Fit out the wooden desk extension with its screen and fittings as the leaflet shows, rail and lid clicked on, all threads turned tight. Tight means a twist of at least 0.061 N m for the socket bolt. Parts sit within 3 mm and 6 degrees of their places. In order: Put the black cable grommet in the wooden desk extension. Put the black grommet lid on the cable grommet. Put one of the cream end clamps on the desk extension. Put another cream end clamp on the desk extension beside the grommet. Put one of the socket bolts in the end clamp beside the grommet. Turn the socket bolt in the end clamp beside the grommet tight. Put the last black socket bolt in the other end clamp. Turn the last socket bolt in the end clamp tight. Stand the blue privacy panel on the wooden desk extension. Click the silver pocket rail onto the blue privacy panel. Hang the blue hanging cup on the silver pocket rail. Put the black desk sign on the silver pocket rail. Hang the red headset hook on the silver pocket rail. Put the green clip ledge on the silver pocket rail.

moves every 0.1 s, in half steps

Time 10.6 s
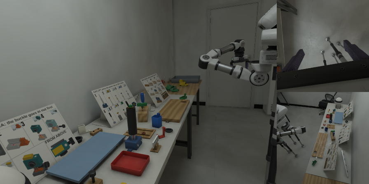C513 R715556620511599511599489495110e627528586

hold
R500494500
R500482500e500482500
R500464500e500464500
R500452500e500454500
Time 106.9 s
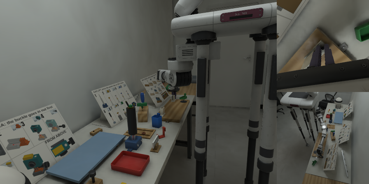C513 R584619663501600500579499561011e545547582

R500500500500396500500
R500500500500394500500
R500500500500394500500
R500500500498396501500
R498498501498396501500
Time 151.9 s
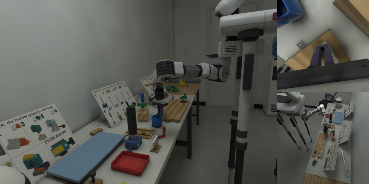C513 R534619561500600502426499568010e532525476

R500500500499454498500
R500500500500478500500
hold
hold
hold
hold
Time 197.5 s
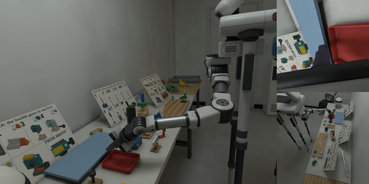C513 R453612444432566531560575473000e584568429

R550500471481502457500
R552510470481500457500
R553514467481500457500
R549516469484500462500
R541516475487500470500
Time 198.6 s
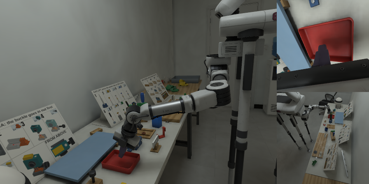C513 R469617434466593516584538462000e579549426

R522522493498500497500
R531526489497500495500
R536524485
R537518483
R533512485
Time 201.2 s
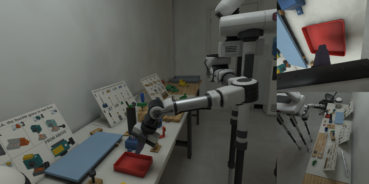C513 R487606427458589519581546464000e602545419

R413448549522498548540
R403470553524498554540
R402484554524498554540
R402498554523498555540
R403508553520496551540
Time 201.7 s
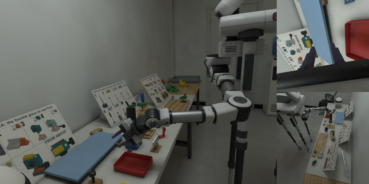C513 R462601441423554534550584479048e599565423

R417516542516496538540
R438520530510498522540
R467514515505500511540
R489508505501500504500
hold
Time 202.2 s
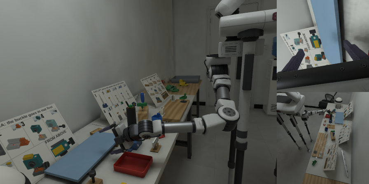C513 R451604446416540536537592485109e591579431

hold
R491510504
R480518509
R473522511
R472520512
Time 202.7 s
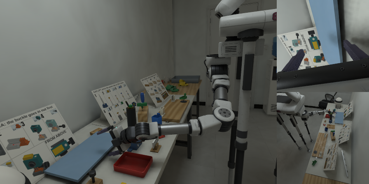C513 R446607448416540536537592485109e587580433

R472518512
R472518512
R473516511
R478512510
R487506506
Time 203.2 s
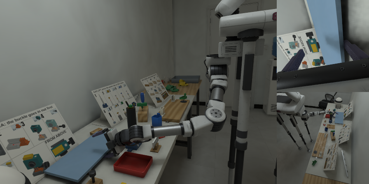C513 R439611451416540536537592485109e580581437

hold
R499500498
R500500500500500500460
R500500500500500500460
R500500500500500500460
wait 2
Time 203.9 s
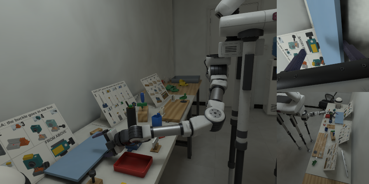C513 R439612451416540536537592485093e579581437

R500498500500500500460
R498496501500500500460
R498498504500500500460
R498500504500500500460
R498500504500500500460
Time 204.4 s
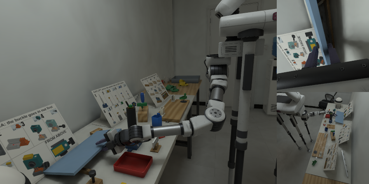C513 R439611451416541536538591485021e579581437

R498498504501500502472
hold
hold
R500500500
R500494500
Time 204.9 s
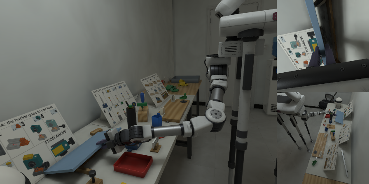C513 R439610451415538536535593486014e580582437

R502488499
R503488498
R503486498
R502488499
R501484497
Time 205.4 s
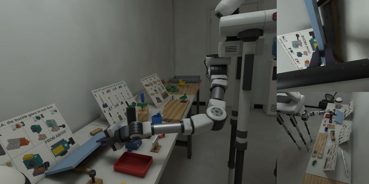C513 R440607451416540536537592485012e580579435

R501482497
R502478499
R503478501
R502484499
R502490499501500504500
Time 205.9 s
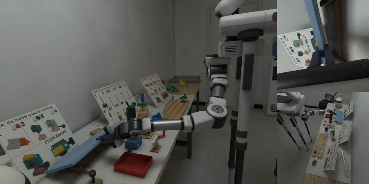C513 R440603451416541536539591485012e580576434

hold
hold
R501496502502500506500
hold
R500496500502500503500
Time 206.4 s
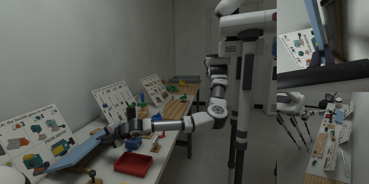C513 R440603451416540536537592485012e581577434

hold
R500490500
R501468502
R501436502
R499404503499502503500
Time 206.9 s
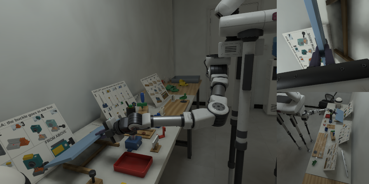C513 R440597451416541536538591485012e581573432

R499384506501504504500
R497374509501504504500
R498374511501504504500
R496372512501506504500
R493376514502506503500
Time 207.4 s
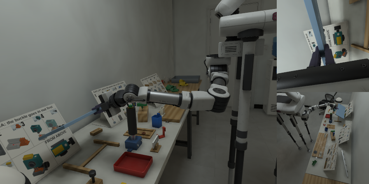C513 R440565454418541540537591483012e578555428

R485386527501504504500
R479408543501504504500
R475460548
R475510546501502504500
R486524529502502503500
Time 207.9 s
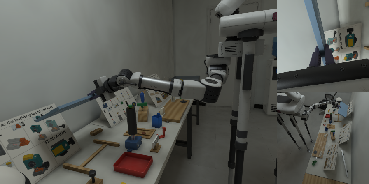C513 R434550465419541542536591482012e570545430

hold
R502494499
hold
hold
hold
hold
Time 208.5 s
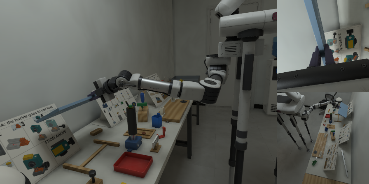C513 R433550465419540543536591482012e570546431

R501494502
hold
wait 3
B500498500
B499495500
B498492500
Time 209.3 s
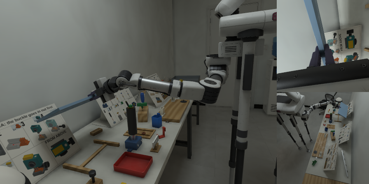C513 R434550466419540543536591482012e570546431

B497490500
R502494499 B496488500
B495485500
B494482500
B494480500
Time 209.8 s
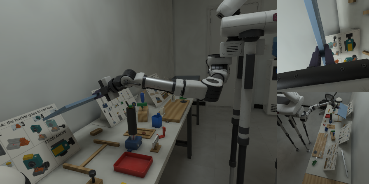C513 R438550471419540543536591482012e575546437

B494478500
B493476500
B492473500
B491471500
B491469500
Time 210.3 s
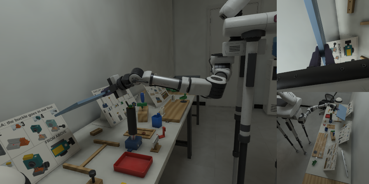C513 R448550483419540543536591482012e584546448

B490468500
B489466500
B489464500
B489462500
B488461500
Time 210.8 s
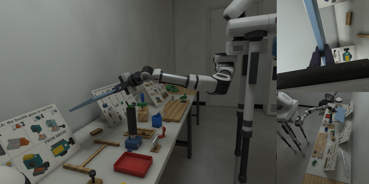C513 R460550496419540543536591482012e597546463

B488460500
B488458500
B487457500
B487456500
B487456500
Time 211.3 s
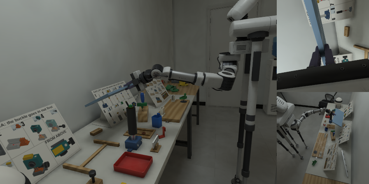C513 R475550514419540543536591482012e613546480

B486455500
B486454500
B486454501
B486454501
B486454500
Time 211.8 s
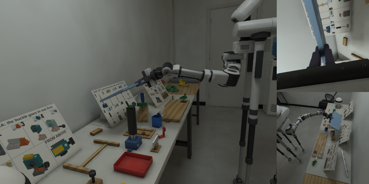C513 R492550532419540543536591482012e630546500

B486454500
B486454500
B486454500
B487455500
B487456500
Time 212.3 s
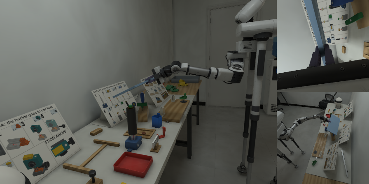C513 R511550554419540543536591482012e647546519

B487456500
B487457500
B487458500
B488460500
B488461500
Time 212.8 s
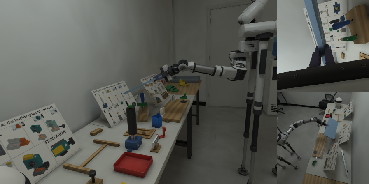C513 R526550570419540543536591482012e663546537

B489462500
B489463500
B489465500
B490468500
B491470500
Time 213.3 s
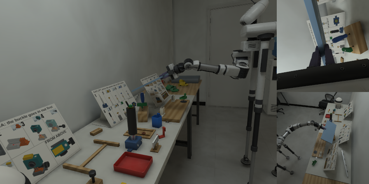C513 R540550587419540543536591482012e676546553

B491471500
B492473500
B493475500
B493477500
B494480500
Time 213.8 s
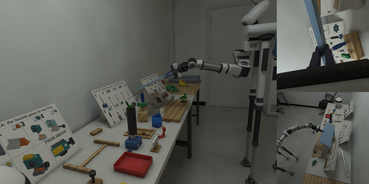C513 R549550598419540543536591482012e686546564

B495483500
B495485500
B496487500
B497489500
B498492500
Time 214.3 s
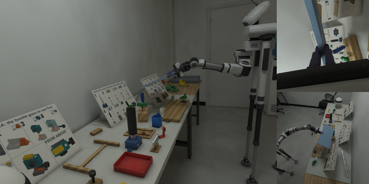C513 R555550604419540543536591482012e692546570

B498495500
hold
hold
hold
hold
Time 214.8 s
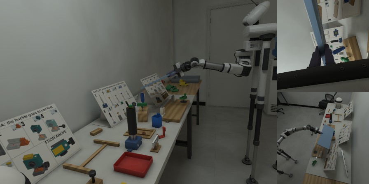C513 R556550605419540543536591482012e693546571

hold
R503496501503500505500
R499494503513498508500
R496492505523496513500
R493488507535494520500
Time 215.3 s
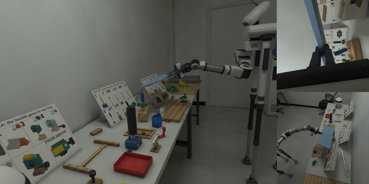C513 R556549606416530545531595494012e693550571

R492486506542490522500
R493484504543486521500
R493484504544484519500
R494486502544480516500
R493488504542478515500e512474485
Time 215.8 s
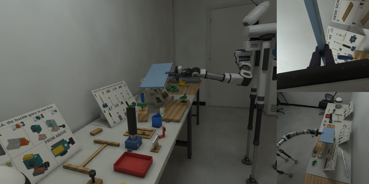C513 R553547607407499536514592537012e696564573

R495486513532484512500e507398471
R501490504522488507500e497368478
R506490501518492505500e494392492
R501494494515490504500e494434499
R497492499515488504500
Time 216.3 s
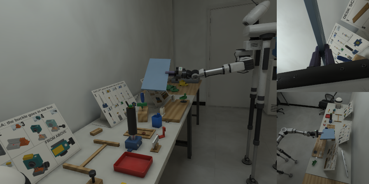C513 R552545607403490524505584555012e696537569

R496492501522482504500e487470509
R496490501532474505500e480474513
R494492499537470504500e473480518
R493494497537468504500e470490520
R496494498535466505500
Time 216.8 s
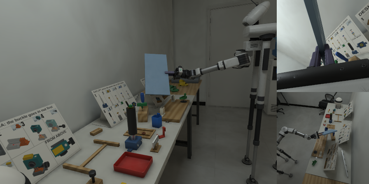C513 R551545606401488492486563577012e690528573

R496492498533464506500
R496492498531462510500
R496492498529462514500
R498496497526462516500
R499494498523462520500
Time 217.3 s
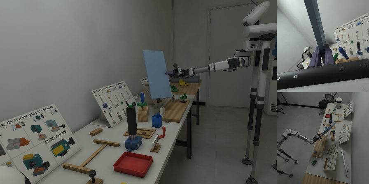C513 R550545605412489453453538580012e678534581

R501494497522460522500
R502494499520460523500
R503496498518460524500
R503500498517460522500
R505502497519460521500
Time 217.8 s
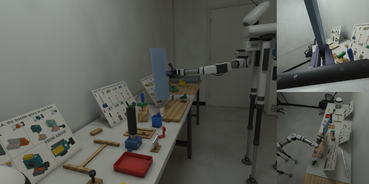C513 R551546604440489421420512559012e664544598

R508504497521462520500
R508510497517470515500
R504518499513480508500
R502514499506490506500
hold
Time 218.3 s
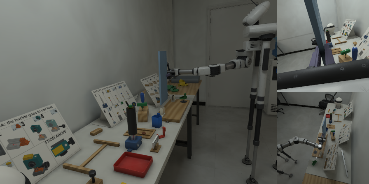C513 R552550604458499409409497542012e656548612

R502496499495500503500
R502494499494500502500
R500496500
R506506508494500502500
R511520517
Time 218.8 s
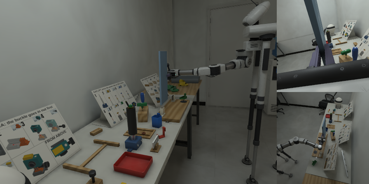C513 R553552605458496409409498542012e656549612

R512526518493502500500
R510524515493502500500e502506499
R507518507494500502500
R504510502
R502508499
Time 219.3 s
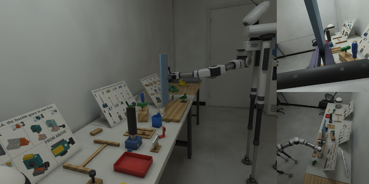C513 R555558607458495409409499542012e657551613

R500504500
R500502500
R500504500
R500506500
R501508497
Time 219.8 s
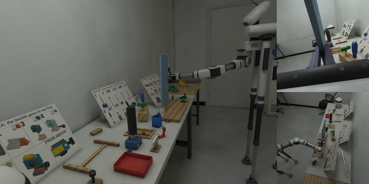C513 R555559608458493410409499542012e657552613

hold
R502496499
hold
R501496502496498501500
hold
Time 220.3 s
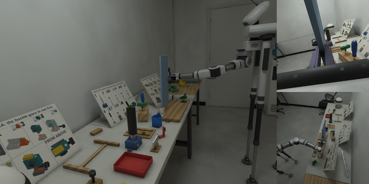C513 R555560607458495410409499542012e657553613

R502496499
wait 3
R503496498
R503496498496498501500
hold
hold
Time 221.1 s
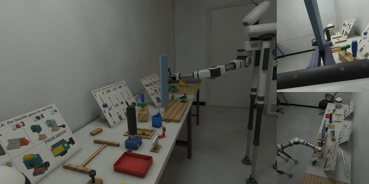C513 R555560607458495410409499542012e657553613

R502504499
R502514499
R502522499
R502524499
R502526499
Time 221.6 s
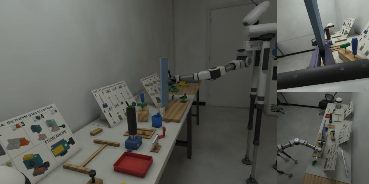C513 R555565607458494410409499542012e657555613

R502526499
R502522499
R502514499
hold
hold
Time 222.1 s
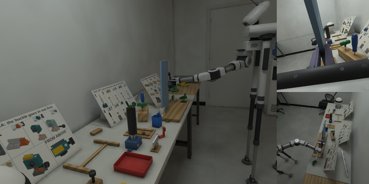C513 R555570607458494410409499542012e657558614

R503500501499500498522
hold
R502500499499498498500
hold
hold
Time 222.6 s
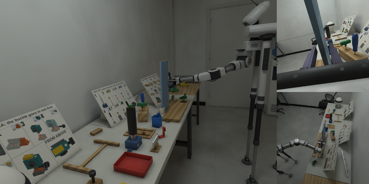C513 R555570606458495409409499542034e657558614

hold
R503498505
R514488524498500501500
R529476543
R554476544498498501500
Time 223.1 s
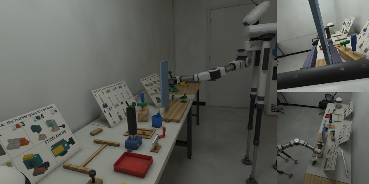C513 R560567613458494410409499542034e657557614

R577482535498494501500
R580490526500494500500e532572476
R569494513500494500500e545620491
R563498501500492500500e546618507
R560496500498492501500e541592514
